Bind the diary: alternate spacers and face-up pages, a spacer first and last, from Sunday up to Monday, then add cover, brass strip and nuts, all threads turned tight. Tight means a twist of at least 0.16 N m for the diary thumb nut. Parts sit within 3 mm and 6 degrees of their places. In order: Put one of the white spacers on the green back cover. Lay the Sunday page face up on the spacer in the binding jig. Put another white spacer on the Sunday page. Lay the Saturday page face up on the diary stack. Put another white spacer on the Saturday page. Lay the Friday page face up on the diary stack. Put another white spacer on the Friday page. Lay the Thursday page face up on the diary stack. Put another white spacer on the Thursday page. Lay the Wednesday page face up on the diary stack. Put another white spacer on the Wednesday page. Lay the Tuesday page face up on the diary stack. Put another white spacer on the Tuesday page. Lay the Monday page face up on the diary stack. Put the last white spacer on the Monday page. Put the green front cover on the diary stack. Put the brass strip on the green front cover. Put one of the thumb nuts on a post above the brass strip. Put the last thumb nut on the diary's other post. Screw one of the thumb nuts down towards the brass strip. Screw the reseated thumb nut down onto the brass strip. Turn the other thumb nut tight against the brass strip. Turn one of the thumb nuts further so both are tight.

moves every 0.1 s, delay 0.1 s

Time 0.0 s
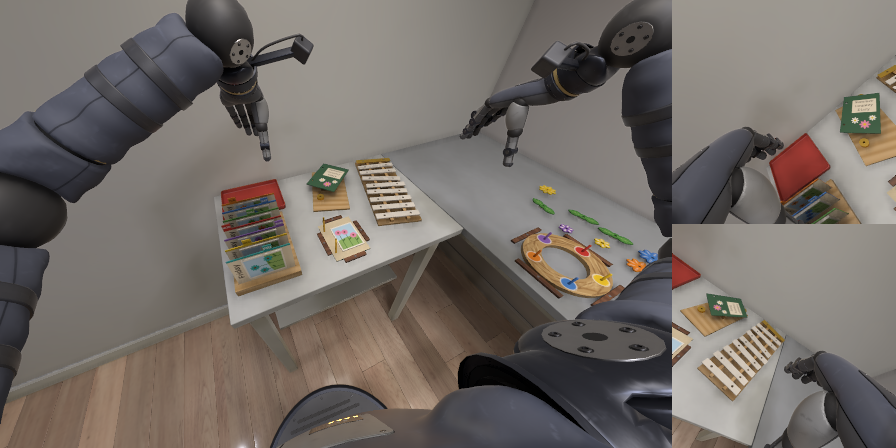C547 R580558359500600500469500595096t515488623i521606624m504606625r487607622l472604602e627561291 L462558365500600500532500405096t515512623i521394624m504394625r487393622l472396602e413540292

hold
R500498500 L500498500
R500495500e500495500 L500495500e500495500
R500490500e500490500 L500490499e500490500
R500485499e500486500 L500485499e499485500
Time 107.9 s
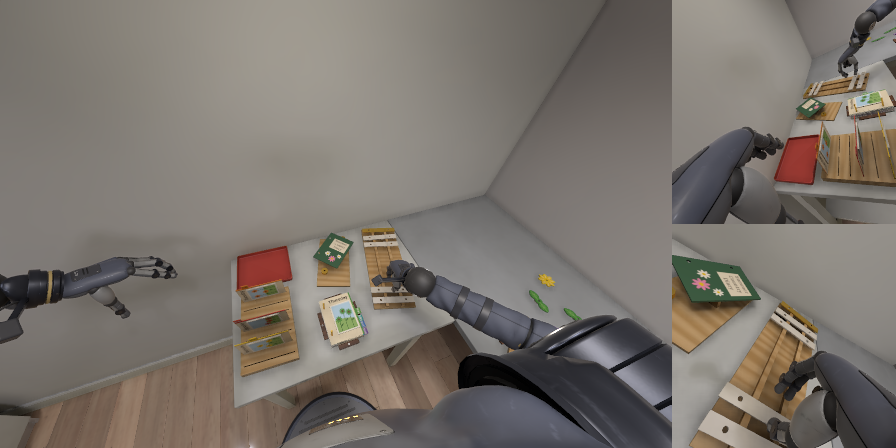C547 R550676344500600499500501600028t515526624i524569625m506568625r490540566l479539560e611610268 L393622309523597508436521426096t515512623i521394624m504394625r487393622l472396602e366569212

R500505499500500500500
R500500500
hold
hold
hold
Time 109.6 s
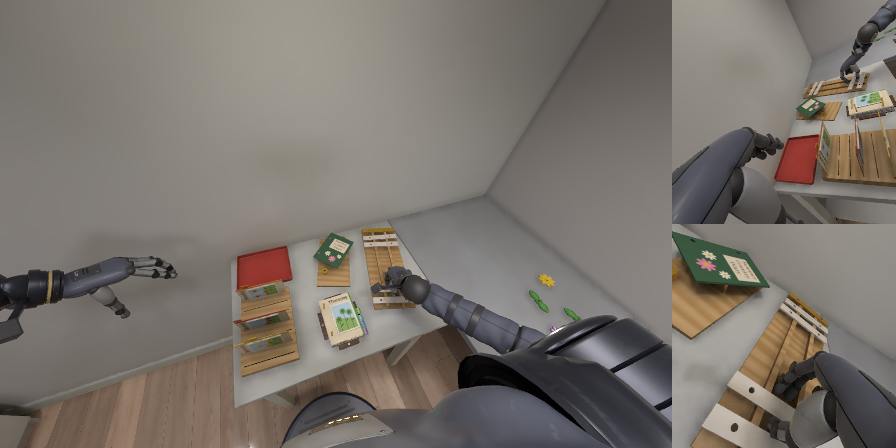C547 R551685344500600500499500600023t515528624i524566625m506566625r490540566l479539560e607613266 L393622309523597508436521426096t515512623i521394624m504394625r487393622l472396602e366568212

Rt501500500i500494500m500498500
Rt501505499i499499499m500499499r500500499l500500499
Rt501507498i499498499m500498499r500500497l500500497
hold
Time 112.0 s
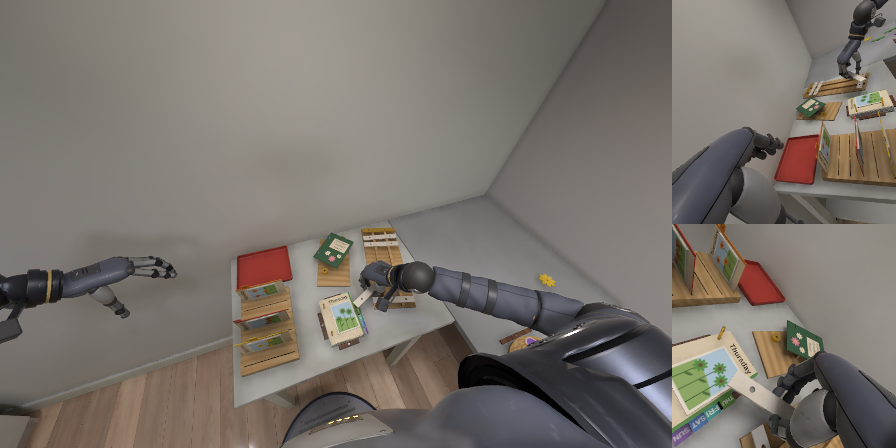C547 R528665332500600500430500572018t515530624i524562625m506563625r490541560l478541554e616598280 L393621309523597508436521426096t515512623i521394624m504394625r487393622l472396602e366568212

R482500490500481500500
R481500490500482500500
R481500490500482501500
R481500490500482500500
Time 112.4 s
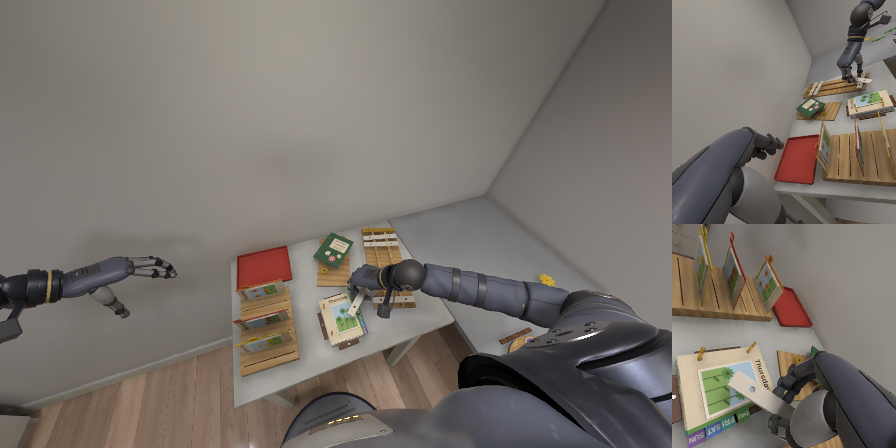C547 R520665328500600500413500550018t515530624i524562625m506563625r490541560l478541554e614598286 L393621309523597508436521426096t515512623i521394624m504394625r487393622l472396602e366568212

R481500490500482500500
R481501490499481500500
R481501490499481500500
R481500490500482500500
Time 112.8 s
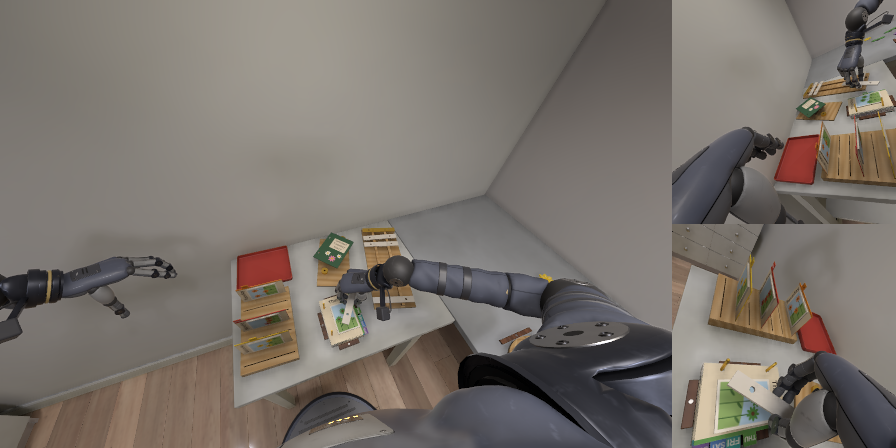C547 R512665324500600500403500524018t515530624i524562625m506563625r490541560l478541554e609599292 L393621309523597508436521426096t515512623i521394624m504394625r487393622l472396602e366568212

R481500490500482500500
R481500490500481500500
R481500490500481501500
R481500490500482501500
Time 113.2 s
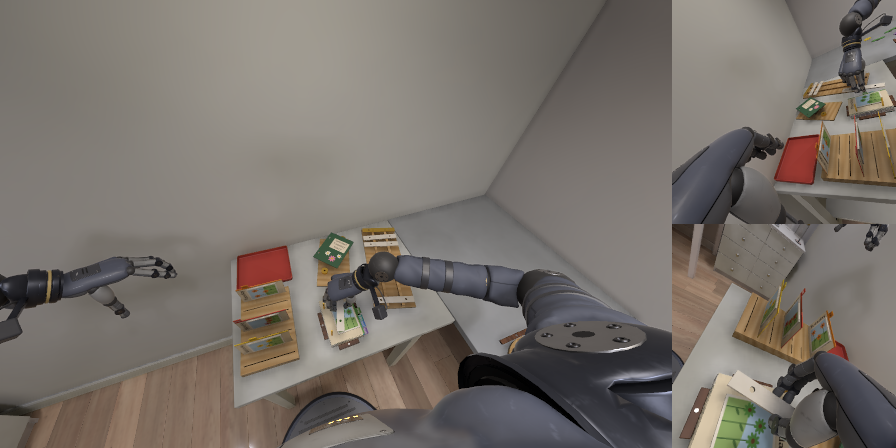C547 R503665319500600500400500496018t515530624i524562625m506563625r490541560l478541554e602601298 L393621309523597508436521426096t515512623i521394624m504394625r487393622l472396602e366568212

R482501491500482500500
R484505492500484500500
R488511493500488500500
R493515496500494500500
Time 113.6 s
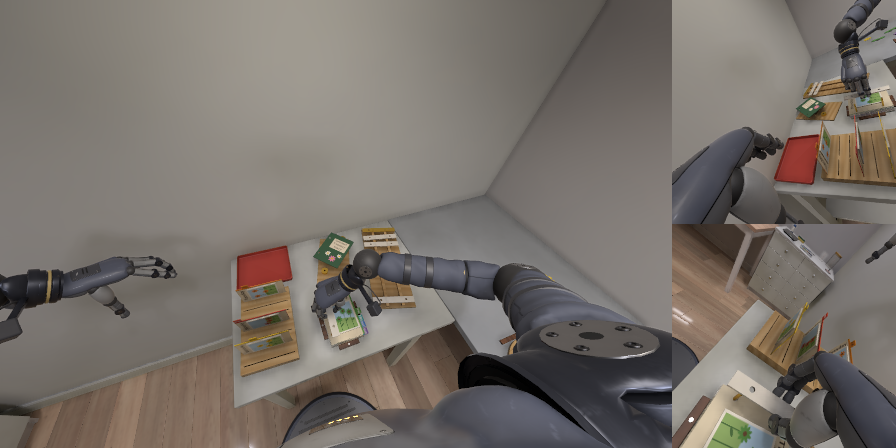C547 R496667315500600500404500472018t515530624i524562625m506563625r490541560l478541554e594603303 L393621309523597508436521426096t515512623i521394624m504394625r487393622l472396602e366568212

R498515498
R501510500
R501504500500500500500
R500500500
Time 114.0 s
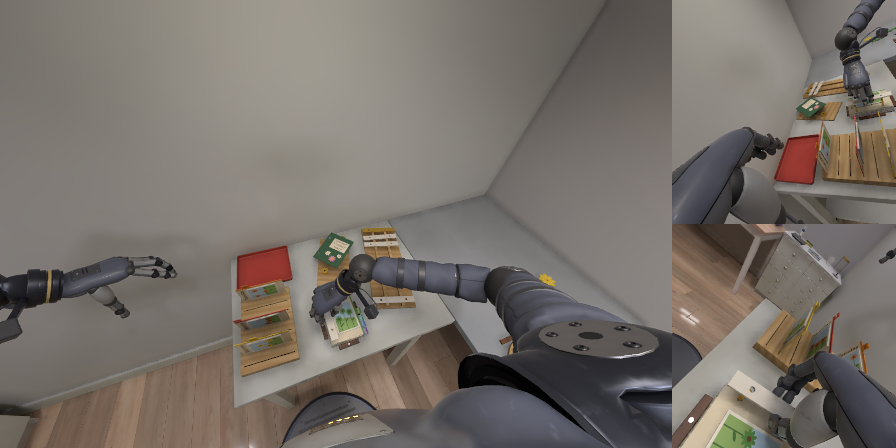C547 R495672315500600500405500469018t515530624i524562625m506563625r490541560l478541554e591606303 L393621309523597508436521426096t515512623i521394624m504394625r487393622l472396602e366568212

hold
Rt502507498i499497499r500501499
hold
hold
R500501500
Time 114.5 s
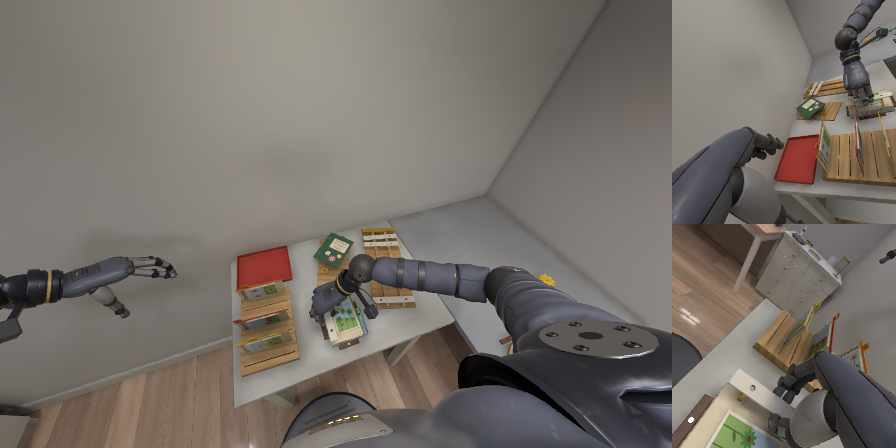C547 R495672315500600500405500468018t516530624i524563625m506563625r490542559l478541554e591606303 L393621309523597508436521426096t515512623i521394624m504394625r487393622l472396602e366568212

R499503500501501500500
R499504500
R500504500
Rt500506499
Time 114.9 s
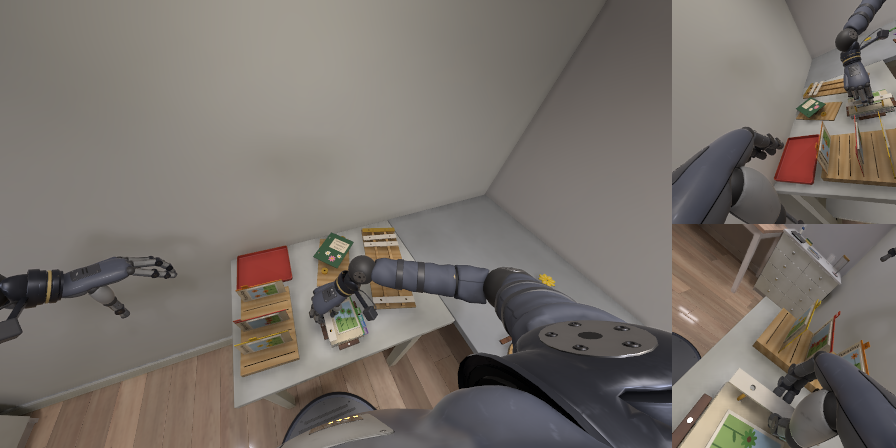C547 R495673315500600501405500469018t516530624i524563625m506563625r490542559l478541554e591606303 L393621309523597508436521426096t515512623i521394624m504394625r487393622l472396602e366568212

hold
hold
R501501500501499501500
R501501500501498502500
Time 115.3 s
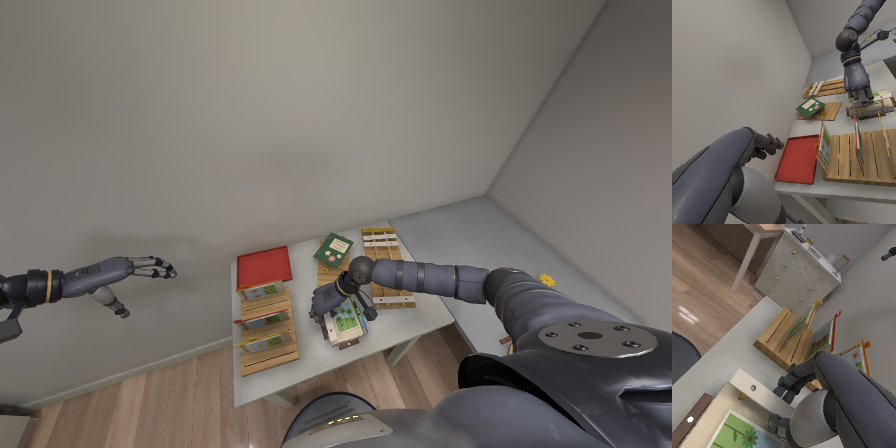C547 R495674315500600501405500469018t515530625i524563625m506563625r490542559l478541554e590607303 L393621309523597508436521426096t515512623i521394624m504394625r487393622l472396602e366568212

R501502499501498501500
R500502499501499501500
R500502500
hold
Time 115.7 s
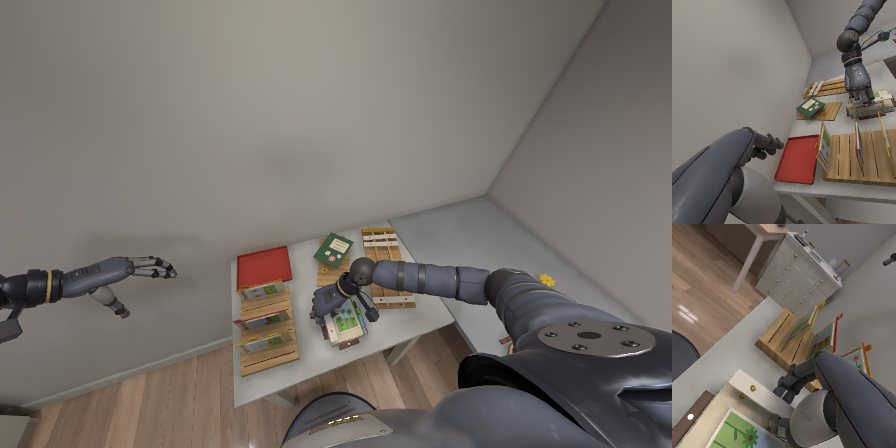C547 R495674315498600503406499467018t515530625i524563625m506563625r490542559l478541554e591607302 L393621309523597508436521426096t515512623i521394624m504394625r487393622l472396602e366568212

hold
hold
R500506499500500499500t499507498i500497500
R500512499
R500513499
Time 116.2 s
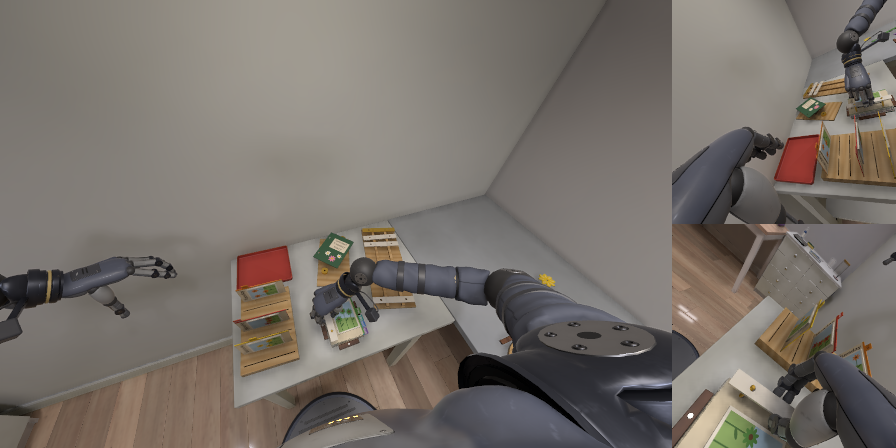C547 R495676315498600503406499467018t515530624i524563626m506563625r490542559l478541554e591607302 L393621309523597508436521426096t515512623i521394624m504394625r487393622l472396602e366568212

R500511500t500505499i500498499
R500507500t500502500i500499500m500499500
Rt500499500i500501500m500501500
Rt500498500i500502500m500502500
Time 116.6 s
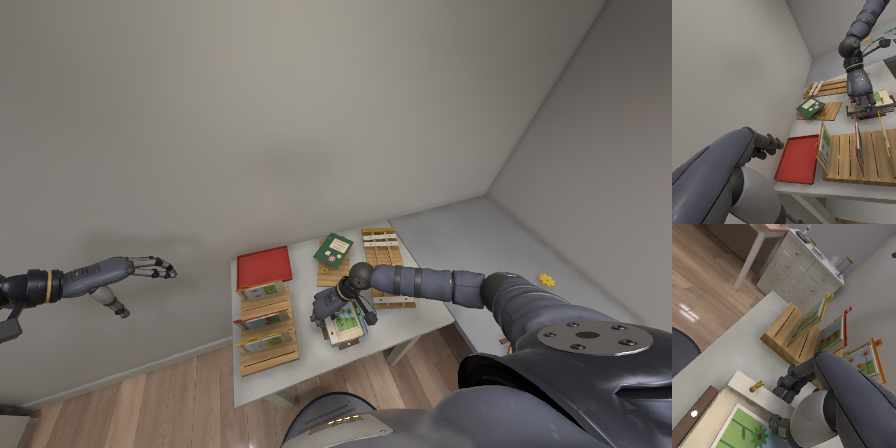C547 R495680315499600503406500467018t514530624i524563626m506563626r490542559l478541554e589609301 L393621309523597508436521426096t515512623i521394624m504394625r487393622l472396602e366568212

Rt500497500i500504500m500503500
Rt500495500i500505500m500504500
Rt501495500m500504500r500499503l500499502
Rt501496500r500498503l500499504
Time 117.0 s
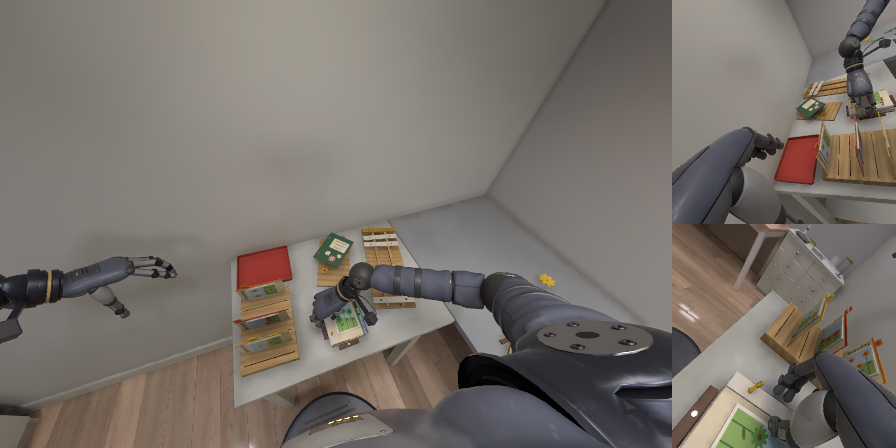C547 R495680315499600503406500467025t514527624i524567626m506566626r490542559l478541554e589609301 L393621309523597508436521426096t515512623i521394624m504394625r487393622l472396602e366568212

Rt501497500r500498504
Rr500499503l501499503
Rt500499500l501500502
Rt500501500r500500502
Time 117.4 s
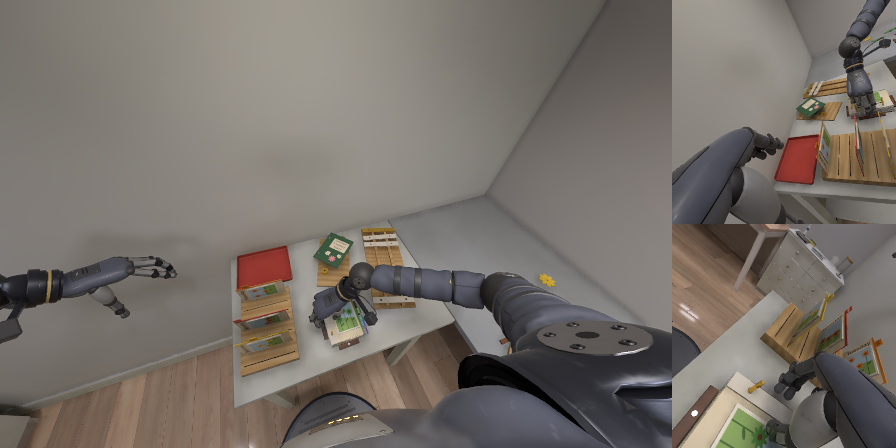C547 R495680315499600503406500467031t515523624i524569626m507569626r490540564l478539558e589609301 L393621309523597508436521426096t515512623i521394624m504394625r487393622l472396602e366568212

Rl500500501
Rr500501502
Rt500501500
R500498500t500504500i499493499m500495499
R500491500t500505500m500494499e501494505
R499481500t500505500i500493500m500495500
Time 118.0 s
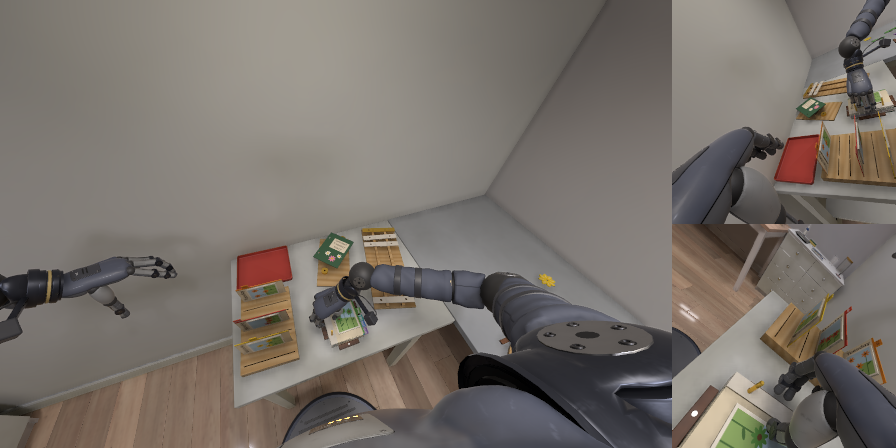C547 R495680315499600503406500467025t515526624i524565626m507566625r490541566l478539560e589609301 L393621309523597508436521426096t515512623i521394624m504394625r487393622l472396602e366568212

R496470499499505500500t500504500i500497500m500496500
R492463497499511500500t500504500
R487467494500517500500t499500500i500499500m500499500
R483476492500522501500t500504499i500497499m500498499r500500498l501500499
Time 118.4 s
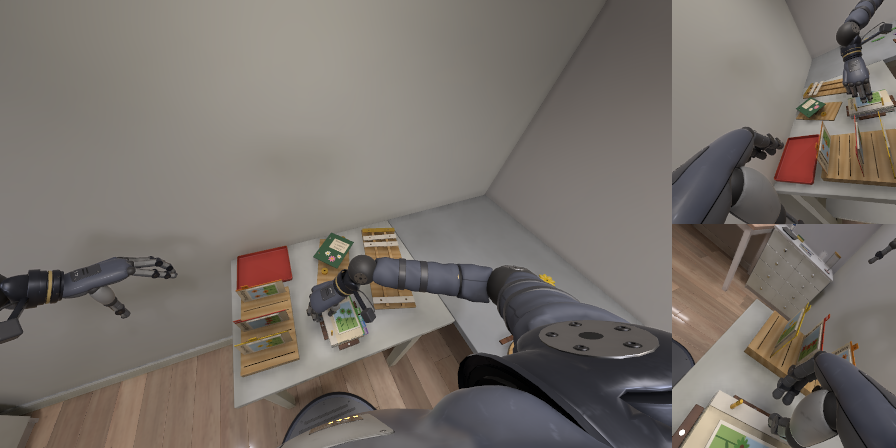C547 R493667314499600502403499477015t515531624i524561625m506561625r490541566l478539560e592605303 L393622309523597508436521426096t515512623i521394624m504394625r487393622l472396602e366568212

R480480491499525501500t500502500i501500500m500499500r500499500l501500500
R479481491499526501500t500504499i500499499r500500499l500500499
R479482491500526501500t500504499i499499500m500498500r500500497l500500498
R479484492500525501500t500500501i500501500m500500501r500500501l500500501
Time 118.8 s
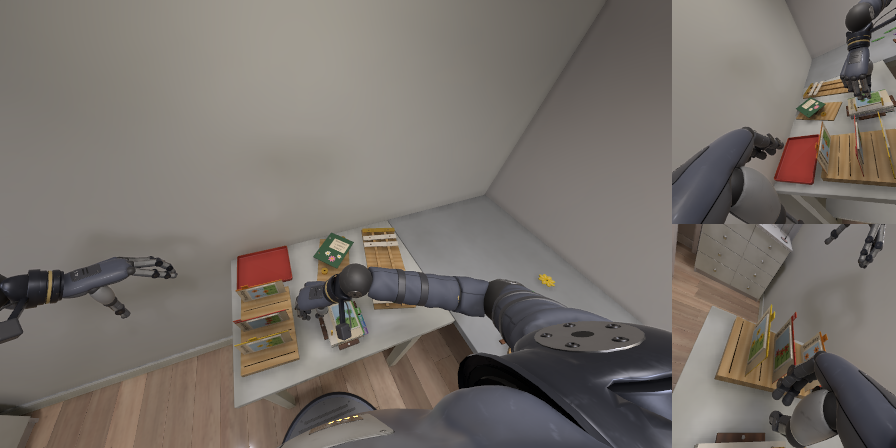C547 R484658310498600502401498514011t515534624i524559625m506560625r490540565l479539559e589611299 L393622309523597508436521426096t515512623i521394624m504394625r487393622l472396602e366568212

R478486492500525501500t500498501i500502501m500501500r500500501
R477488491500526501500m500501500r500500502
R476491490501526501500
R475493489501526501500
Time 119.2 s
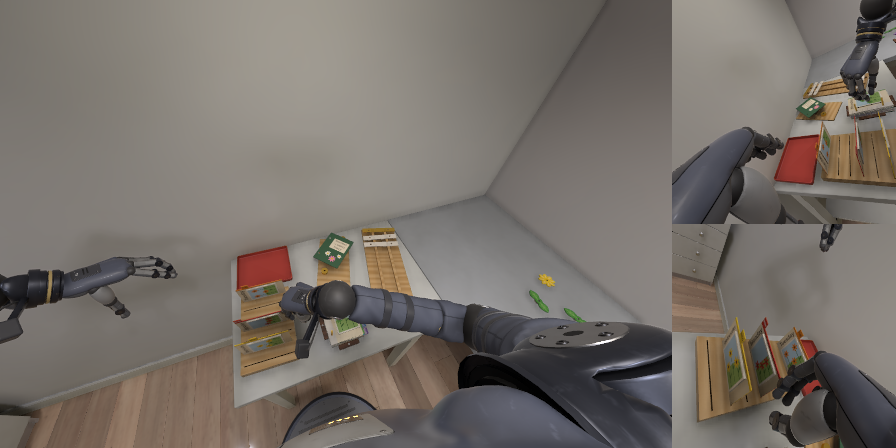C547 R475652307497600502413496549012t515533624i524561626m506560625r490540566l479539560e578622290 L393622309523597508436521426096t515512623i521394624m504394625r487393622l472396602e366568212

R474496489501525501500
R474499489501525501500
R473500489501525500500
R473500489501525500500
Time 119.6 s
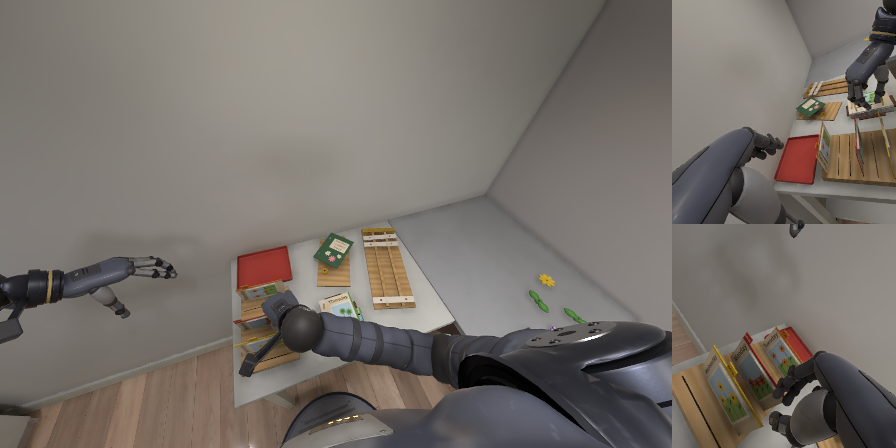C547 R464651302497600504438495578013t515533624i524561626m506560625r490540566l479539560e559631278 L393622309523597508436521426096t515512623i521394624m504394625r487393622l472396602e366568212

R473501488501524501500e455502480
R476501489501522501500e461497494
R483505493501516501500e474495506
R491510497501509500500e487495510
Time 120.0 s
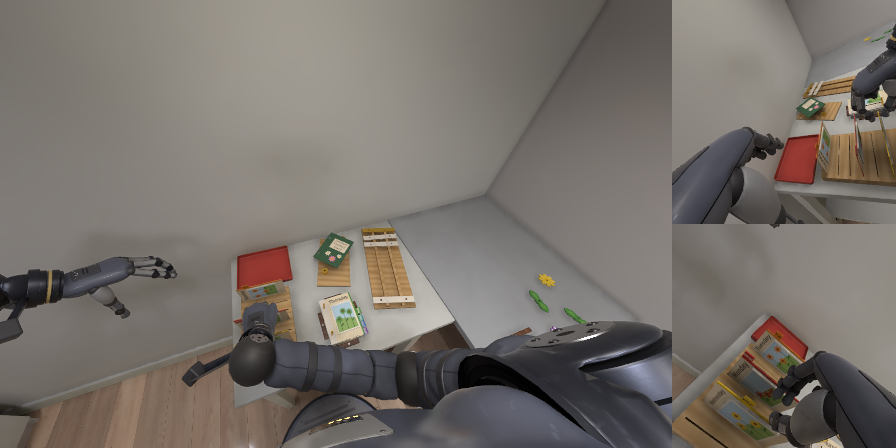C547 R453651297498600506467493594013t515533624i524561626m506560625r490540566l479539560e541632270 L393622309523597508436521426096t515512623i521394624m504394625r487393622l472396602e366568212

R497509500500504500500e496497507
hold
hold
hold
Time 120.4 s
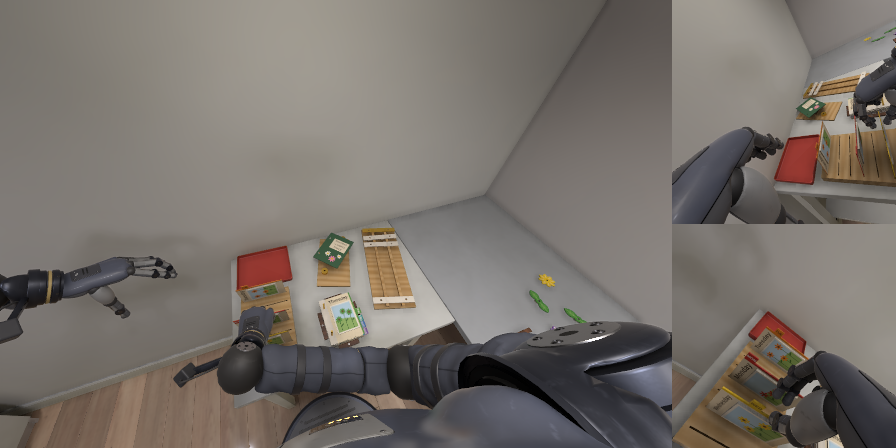C547 R451654297498600506473493596013t515533624i524561626m506560625r490540566l479539560e537631272 L393622309523597508436521426096t515512623i521394624m504394625r487393622l472396602e366568212

R501506497502499500500e504500506
R502513495504499501500e507499510
R502518497503500501500e507499507
R501519499e505500501
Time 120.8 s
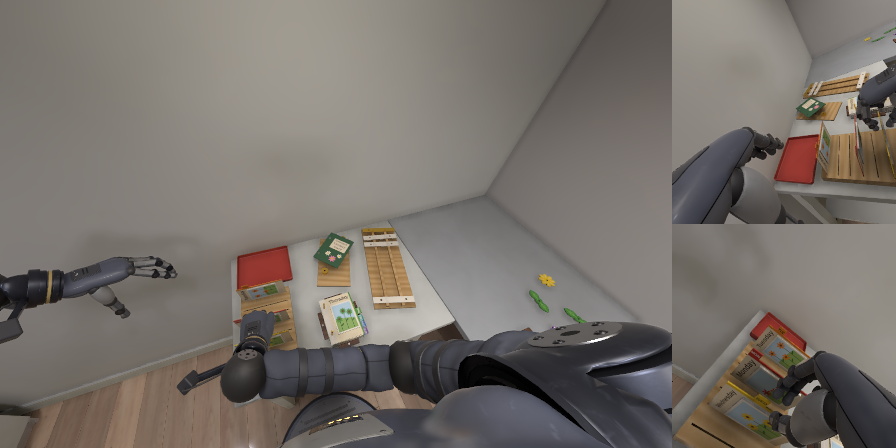C547 R452658296497599510472489595013t515533624i524561626m506560625r490540566l479539560e539630274 L393622309523597508436521426096t515512623i521394624m504394625r487393622l472396602e366569212

R500518500
R500516500
R500510500
hold
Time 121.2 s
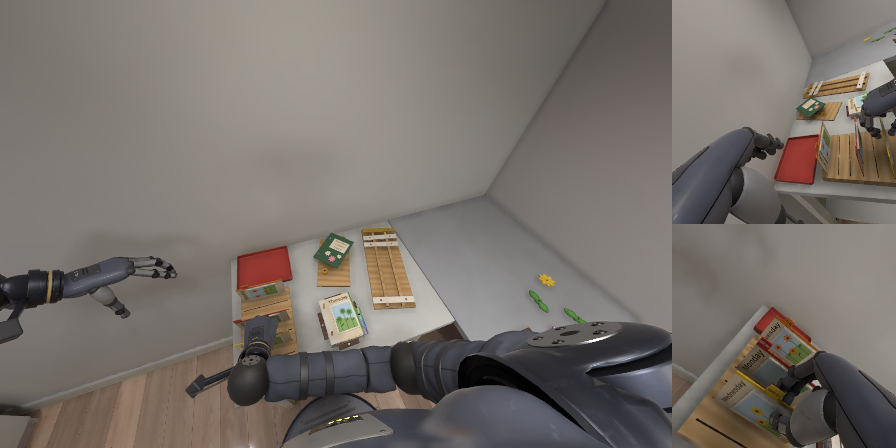C547 R452665296497599510473489596013t515533624i524561626m506560625r490540566l479539560e540631274 L393622309523597508436521426096t515512623i521394624m504394625r487393622l472396602e366568212

hold
Rt500505500i500495500m500496500
Ri500494500m500495500
Rt500505500i500494500m500495500
Rt500505500i500494500m500495500
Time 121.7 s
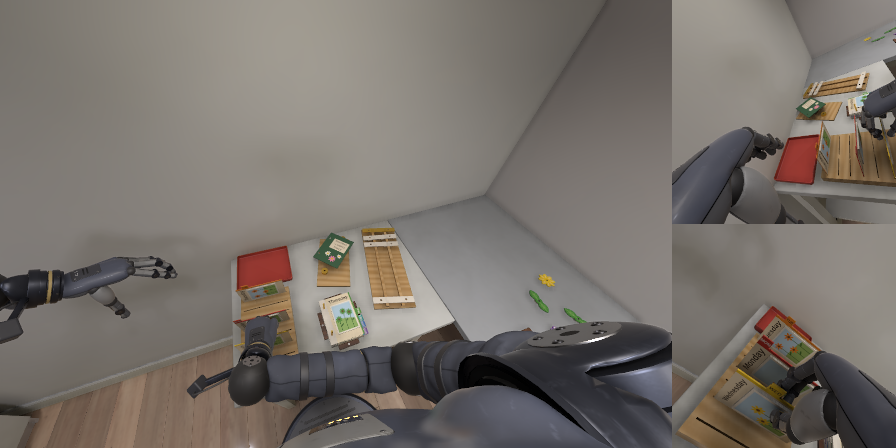C547 R451665296497599510473489596006t515536625i524557626m507557625r490540566l479539560e540631274 L393622309523597508436521426096t515512623i521394624m504394625r487393622l472396602e366568212

Rt500500499i500498500m500495500
Rt501508497i499495498m499497498r500500499l500500499
Rt502516494i498493496m499495496r500500497l501500497
Rt502523491i498491495m499493495
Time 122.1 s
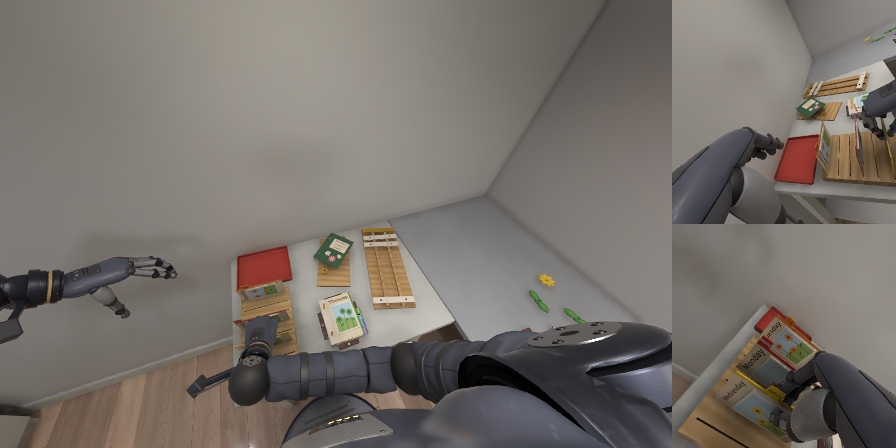C547 R452665296497599510473489596002t515536625i524554626m506554626r490540566l478539560e540631274 L393622309523597508436521426096t515512623i521394624m504394625r487393622l472396602e366568212

Rt502521492i498491496r500500497l501500497
Rr500500497l501500497
Ri497490496r500500497
Rr500500497l500500498
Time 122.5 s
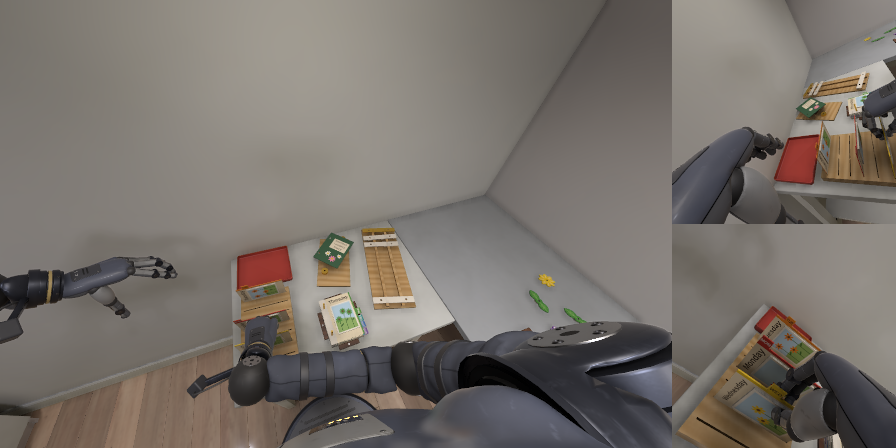C547 R452665296497599510473489596001t515539624i524554625m506555625r490540562l479539556e540631274 L393622309523597508436521426096t515512623i521394624m504394625r487393622l472396602e366568212

hold
R501498500t502519493r500501497l500500498
R501491499
R501481499
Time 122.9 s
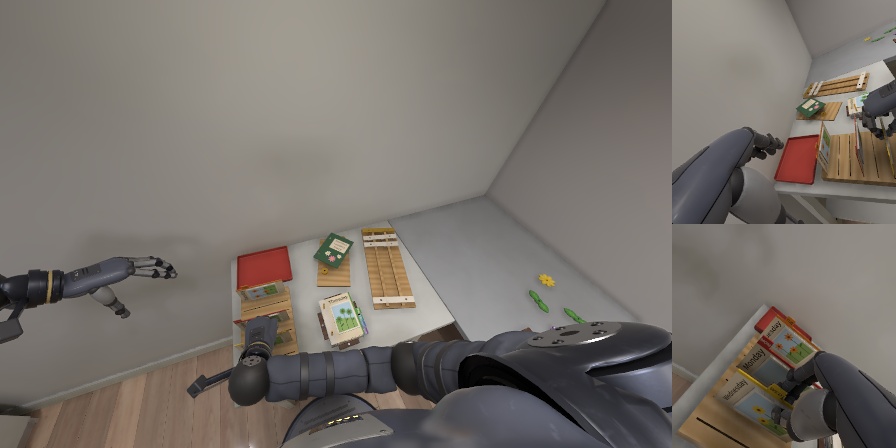C547 R452665296497599510473489596001t515539624i523554625m506555625r490540559l479539554e540631274 L393622309523597508436521426096t515512623i521394624m504394625r487393622l472396602e366568212

R506468501500500502500r500501499l500501499
R512458502499500504500e507499509
R520453503498499506500e513499512
R524452505498500508500r499501499l500501499e516499510
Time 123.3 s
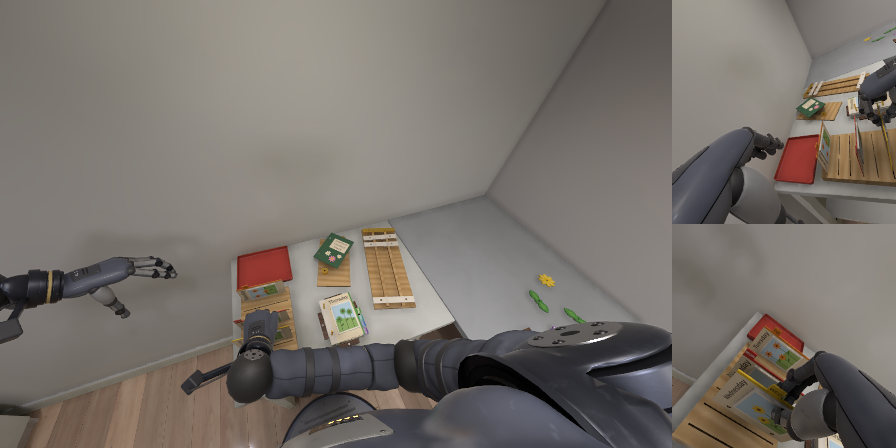C547 R454653296494599510473489596001t515539624i523554625m506555625r490541557l479540552e542630276 L393622309523597508436521426096t515512623i521394624m504394625r487393622l472396602e366568212

R528457508497503509500
R530465509495508510500
R529480510494514510500
R526494510493518509500
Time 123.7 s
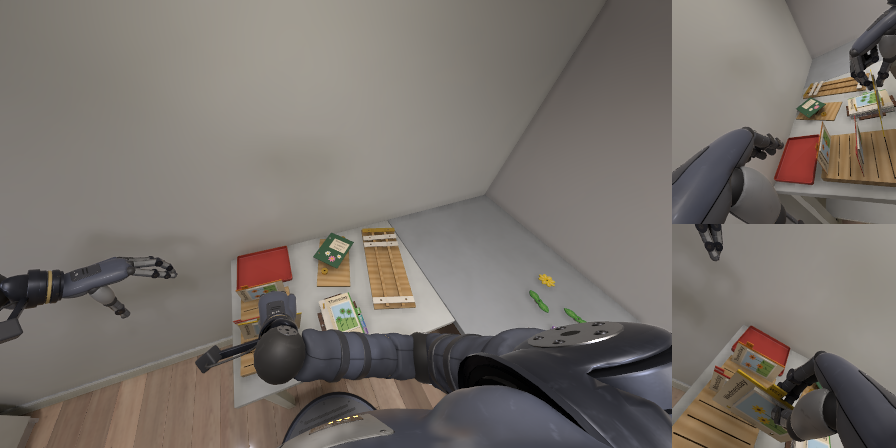C547 R465634299481598505479491597001t515539624i523554625m506555625r490542556l478541551e549631278 L393622309523597508436521426096t515512623i521394624m504394625r487393622l472396602e366568212

R525502511492520508500
R524505511492520509500e515504484
R524506511491520509500e515503484
R524507511490519508500
